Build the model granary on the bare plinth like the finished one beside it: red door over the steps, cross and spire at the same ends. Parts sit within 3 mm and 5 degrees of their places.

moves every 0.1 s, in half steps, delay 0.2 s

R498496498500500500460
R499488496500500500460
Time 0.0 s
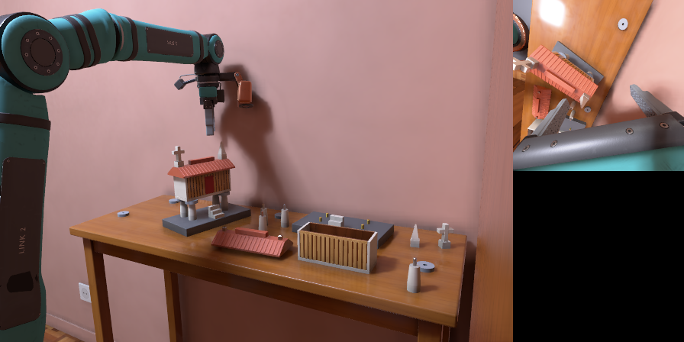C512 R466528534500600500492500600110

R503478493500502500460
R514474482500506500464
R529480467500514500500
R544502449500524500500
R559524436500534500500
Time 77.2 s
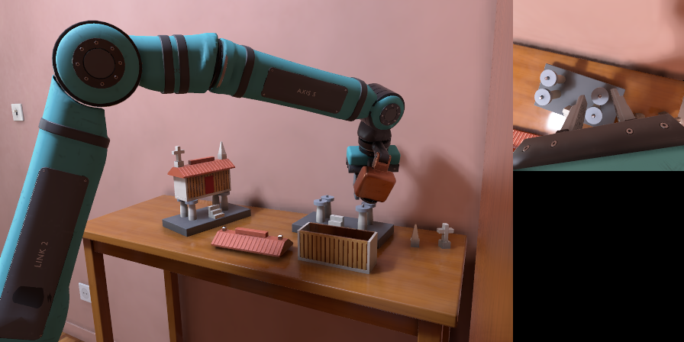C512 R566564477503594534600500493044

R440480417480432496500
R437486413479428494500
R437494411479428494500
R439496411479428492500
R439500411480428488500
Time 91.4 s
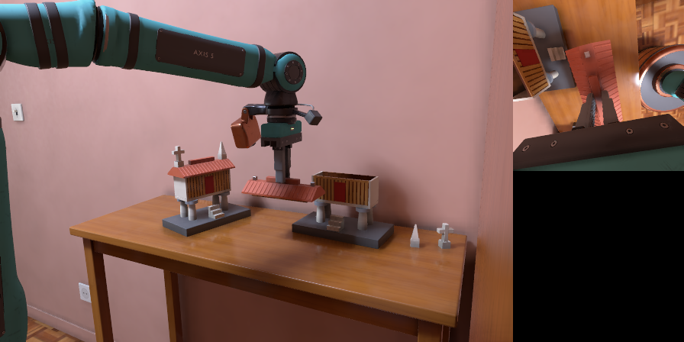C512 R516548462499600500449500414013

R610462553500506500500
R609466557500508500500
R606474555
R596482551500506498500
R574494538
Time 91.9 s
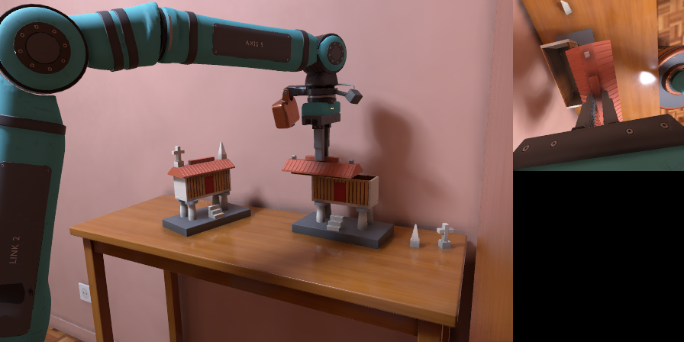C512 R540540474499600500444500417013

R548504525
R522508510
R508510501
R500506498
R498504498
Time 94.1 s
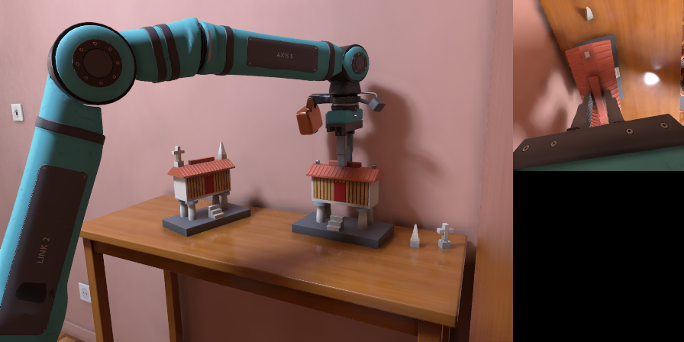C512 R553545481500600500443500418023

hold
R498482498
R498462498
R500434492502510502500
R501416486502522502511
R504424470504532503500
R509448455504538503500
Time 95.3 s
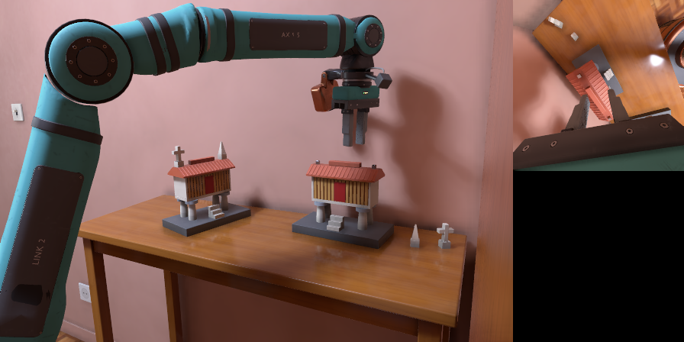C512 R556533469497600504418500443034

R592552444508570501500
R596554457508568500500
R588556468508564500500
R574566475508560500500
R561576481509560498500
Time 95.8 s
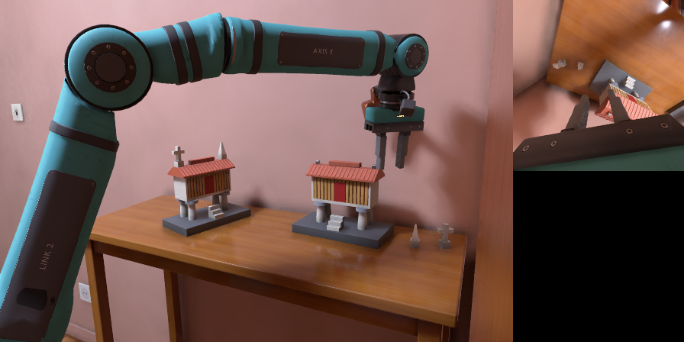C512 R574545457498599511401500490034

R543590488507556497500
R530594491507550497500
R515582495505534497500
R507562495502520498500
R500538498
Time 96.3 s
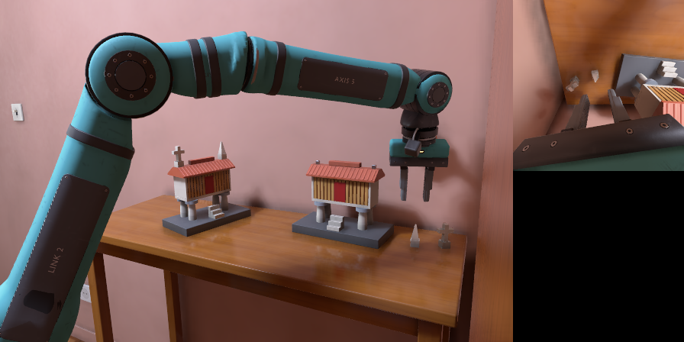C512 R586563454505599516405499531034

R498522498
R498512498
R498504498
hold
hold
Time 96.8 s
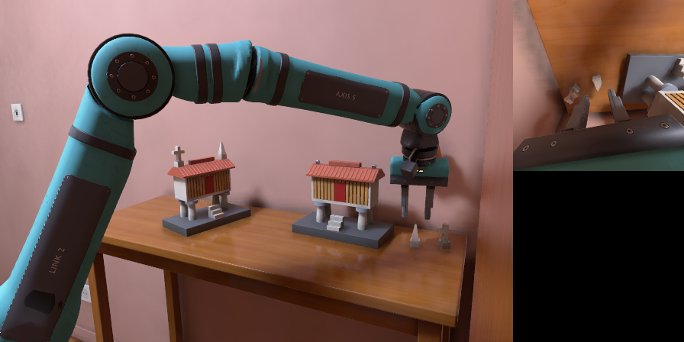C512 R586571454506599516407500536034

hold
R498510498
R499526496
R499550496
R498564498
R498560500
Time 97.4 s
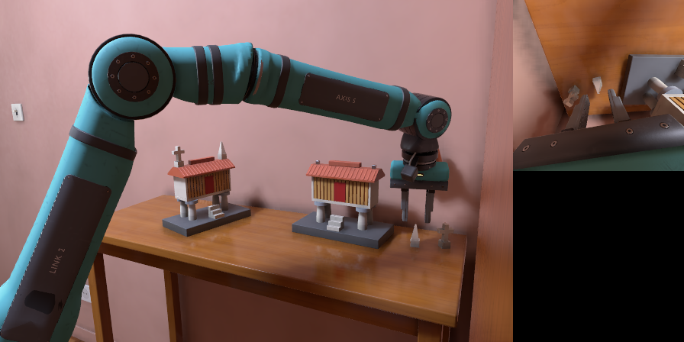C512 R586574454506599516407500536034

R498546500
R498526498
R496514497
R498508498
hold
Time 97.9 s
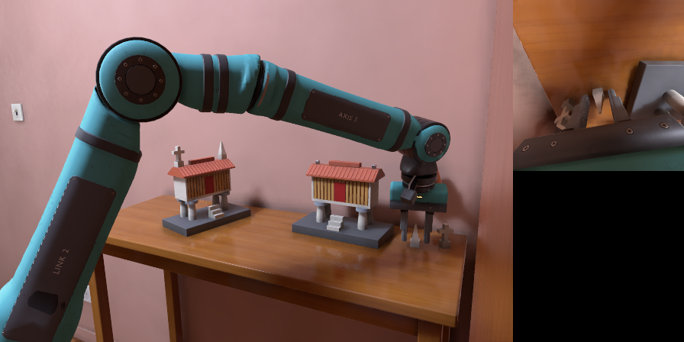C512 R586585454506599516407500536034

hold
hold
R498498498500500498466
hold
hold
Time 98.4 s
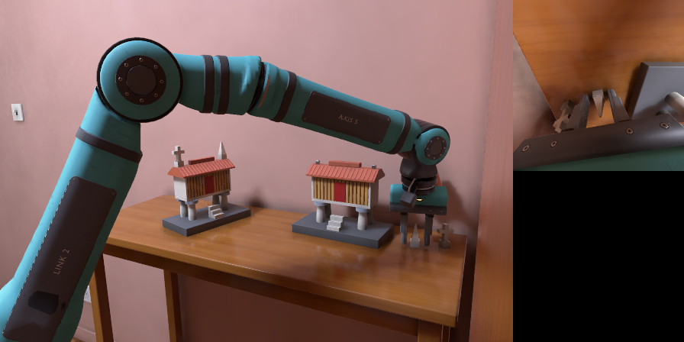C512 R586586454506599516407500536033

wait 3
R498480500500498500500
R496460499500494500500
R494424499500478500500
R492398499500458500500
R488380500500438500500
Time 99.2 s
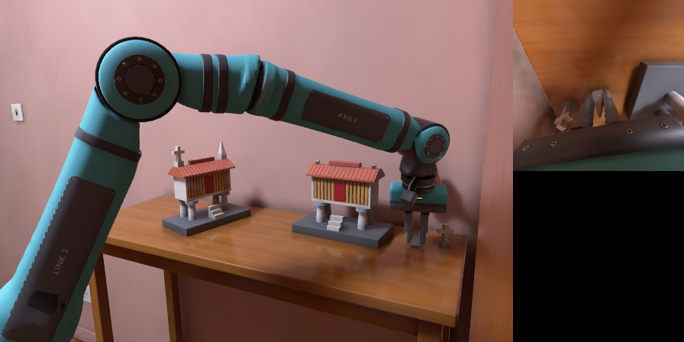C512 R586584454506598516406500535017

R483376503500426502500
R473378503500424502500
R464386505500426502500
R454402506502432500500
R446418508502438500500
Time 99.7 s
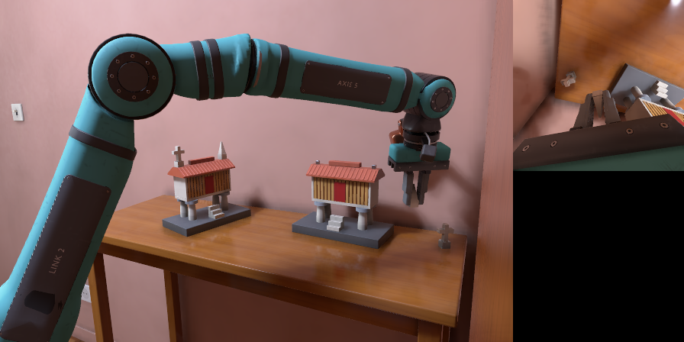C512 R584560454499599517400500493017

R432432514500438500500
R424438524500436502500
R433440540500436502500
R455442555500438502500
R482454562500448500500
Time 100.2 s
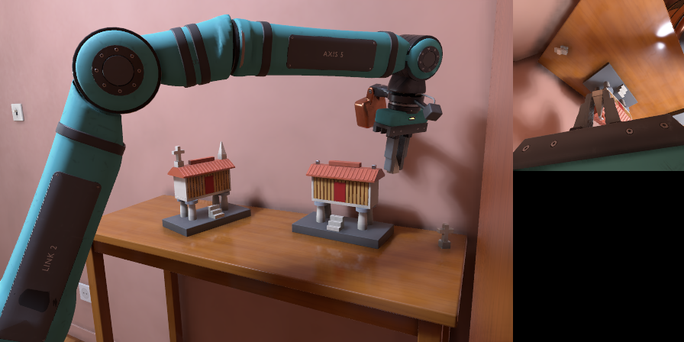C512 R572543457491599515415501447017

R500472563500458500500
R506500546500474500500
R505522527500486500500
R500528508
R498520502
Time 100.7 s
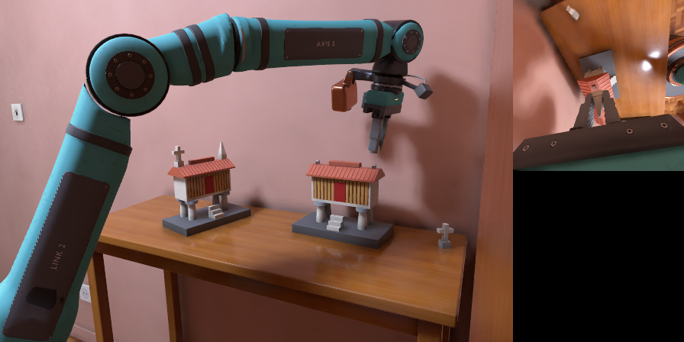C512 R567535469486599510441500419017

R498512500
hold
R498502498
hold
hold
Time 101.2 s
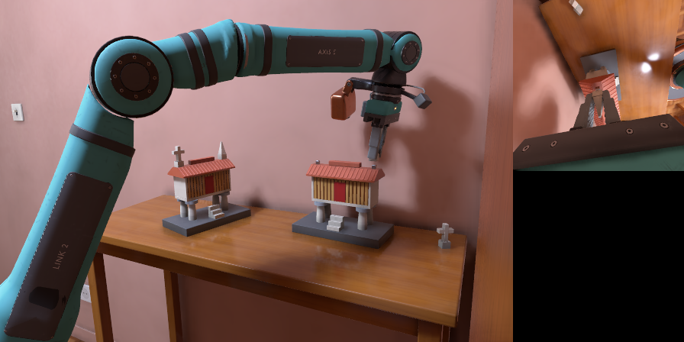C512 R567540471486599510442500418017

hold
R498502498
R499508496
R499514496
R499518496
R498516498
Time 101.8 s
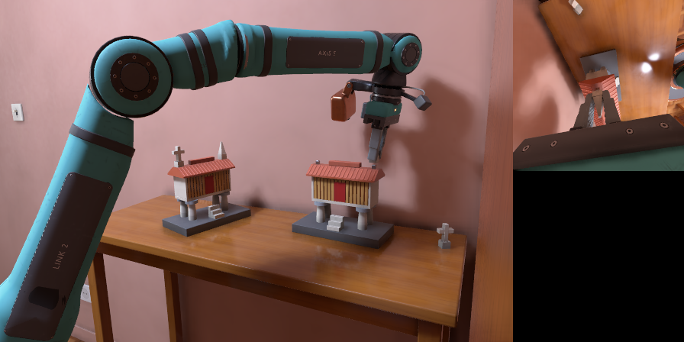C512 R567541471486599510442500418017

R498510498
hold
hold
R498498498
hold
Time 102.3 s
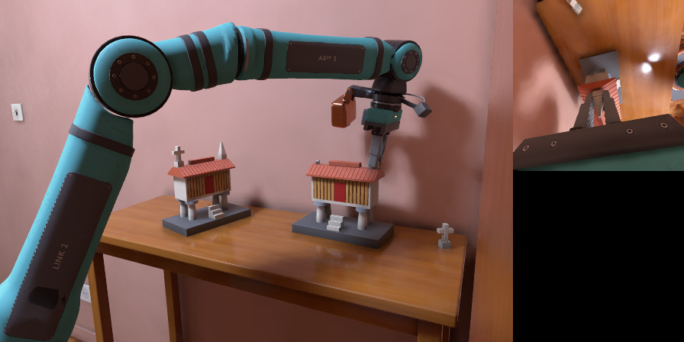C512 R567544470486599510442500418017

hold
R498496498500500500511
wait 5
R498482500
R496462499
R496432497
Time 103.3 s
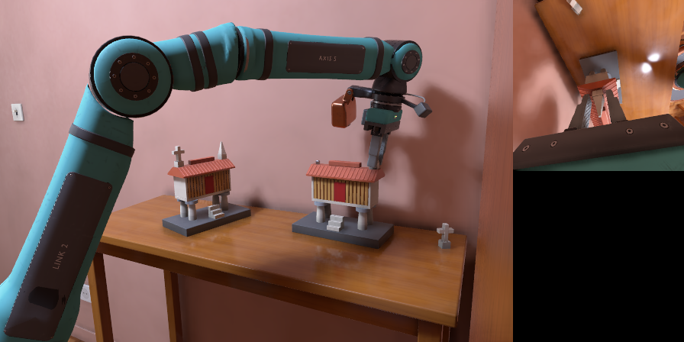C512 R567544470486599510442500418028

R497414493500496498500
R497416475496486491500
R495434452489472482500
R491458427485458471500
R492472411483448462500
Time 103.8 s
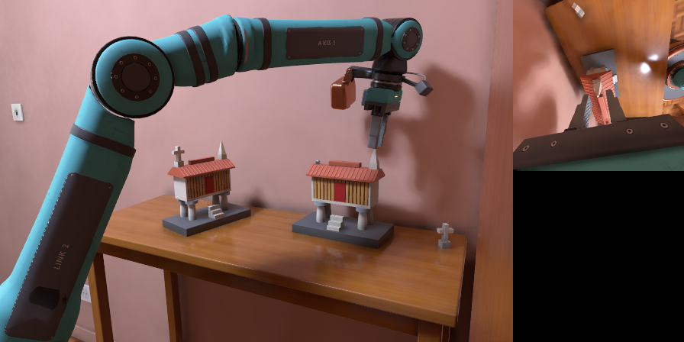C512 R567532470487599509444500417028

R503484409485444461500
R520490418487446459500
R546494438491448460500
R569494458494448458500
R587494480498446457500
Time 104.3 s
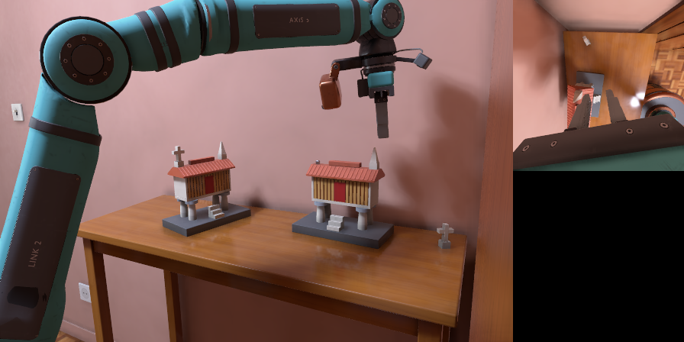C512 R568526453511599498477501403028

R596494496500448457500
R591504505502462470500
R582518509501478482500
R568538509
R558556507
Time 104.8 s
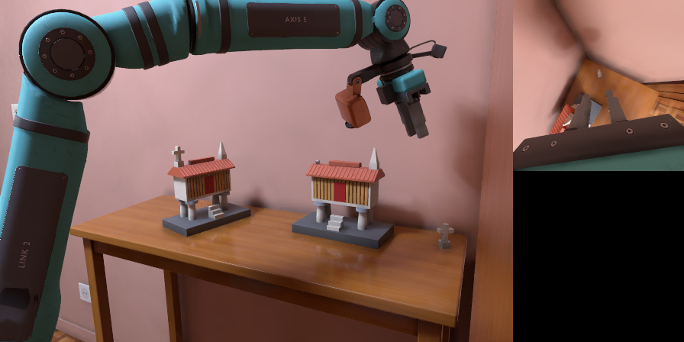C512 R585525448539592506515500401028

R546574505
R538588503
R530608504
R522618502
R514622501
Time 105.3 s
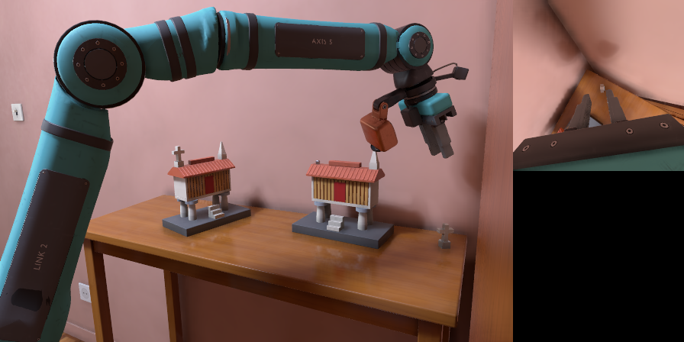C512 R598538450541591508518500402028

R508616500
R504592499
R500564498
R498538498
R496522497
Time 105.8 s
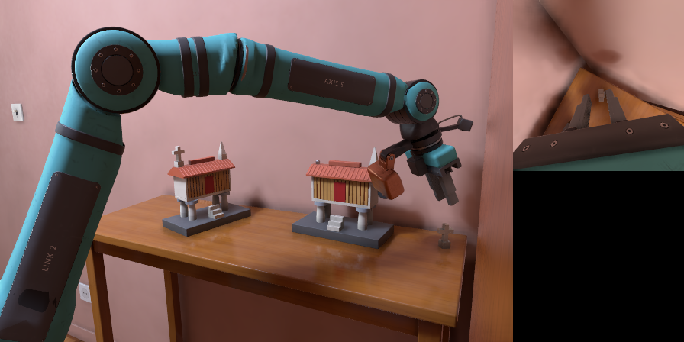C512 R601563451541591508518500402028

R498510500
R498504500
hold
hold
R498498498
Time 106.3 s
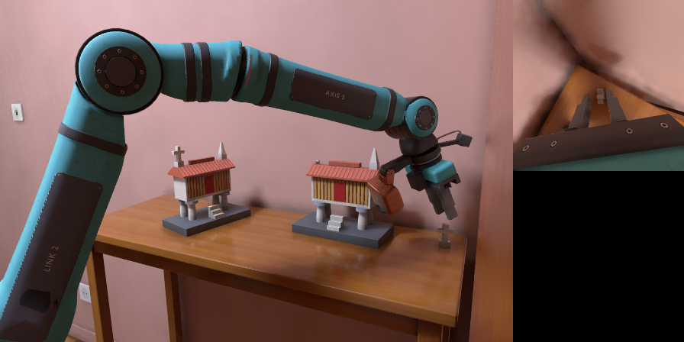C512 R601569451541591508518500402028

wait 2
R498514498
R498530498
R498544498
R498546498
R498534498
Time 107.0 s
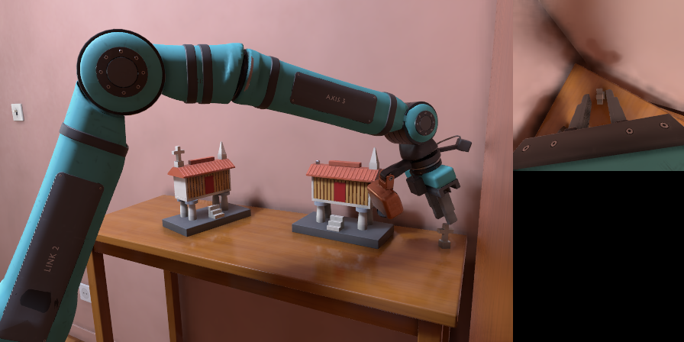C512 R601573451541591508518500402028

R498524498
hold
R498504500
hold
R498498500500500500472
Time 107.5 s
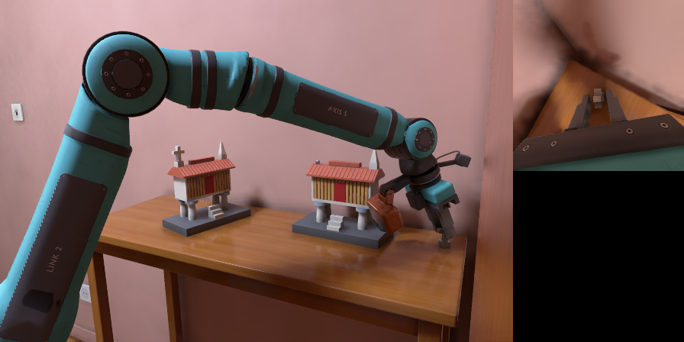C512 R602580450541591508518500402028

hold
hold
hold
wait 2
R496484497
R489472494
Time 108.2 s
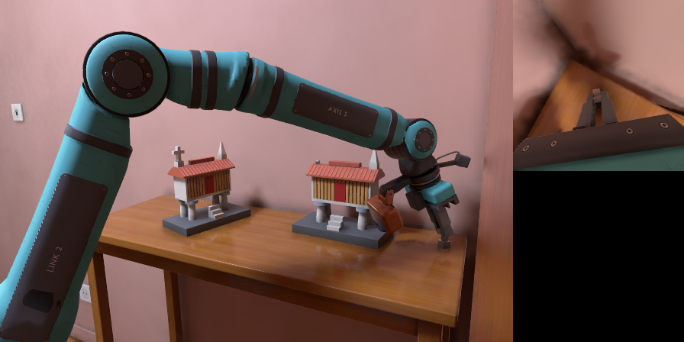C512 R601580451541591508518500402011

R466460485500502498500
R437458476500504500500
R407464464500508500500
R386470456500512500500
R377478452500518500500
